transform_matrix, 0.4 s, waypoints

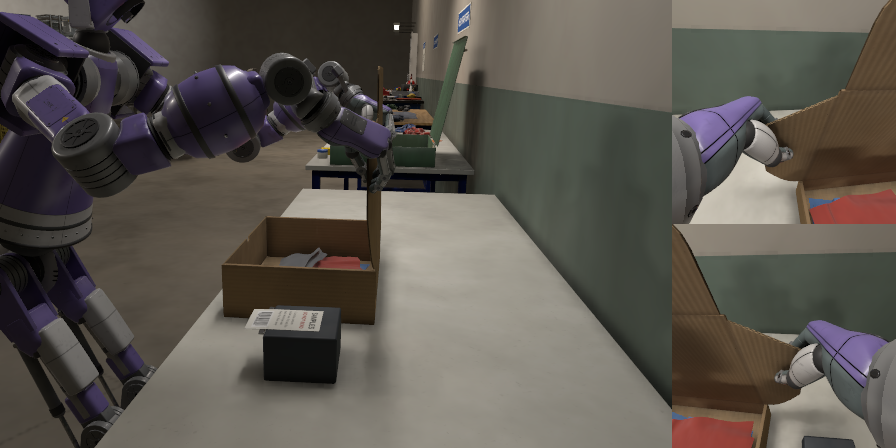R 657 -243 1089, 10 55 -83, 98 -19 0, 0, tips 15 39 125, 21 52 124, 4 53 126, -12 54 122. L 659 232 1088, 10 -55 -83, -98 -18 0, 0, tips 15 -38 124, 21 -51 125, 4 -53 124, -13 -52 122. Base. Camera 686 -1186 1251, -9 96 -25, 100 9 1
right matrix: 0.155 0.982 0.104 0.657 0.814 -0.187 0.550 -0.243 0.559 -0.001 -0.829 1.089; gripper: 0.000; thumb: 0.015 0.039 0.125; index: 0.021 0.052 0.124; middle: 0.004 0.053 0.126; ring: -0.012 0.054 0.122
left matrix: 0.145 -0.984 0.102 0.659 -0.814 -0.177 -0.553 0.232 0.562 -0.003 -0.827 1.088; gripper: 0.000; thumb: 0.015 -0.038 0.124; index: 0.021 -0.051 0.125; middle: 0.004 -0.053 0.124; ring: -0.013 -0.052 0.122
base: 0.000 0.000 0.000

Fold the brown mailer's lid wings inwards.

right matrix: 0.297 0.933 0.204 0.646 0.775 -0.360 0.520 -0.240 0.558 0.003 -0.830 1.089; thumb: 0.016 0.052 0.120; index: 0.021 0.048 0.123; middle: 0.005 0.046 0.123; ring: -0.012 0.051 0.121
left matrix: 0.292 -0.936 0.195 0.648 -0.776 -0.351 -0.525 0.229 0.560 0.002 -0.829 1.088; gripper: 0.001; thumb: 0.016 -0.051 0.120; index: 0.021 -0.047 0.123; middle: 0.004 -0.050 0.123; ring: -0.011 -0.047 0.120
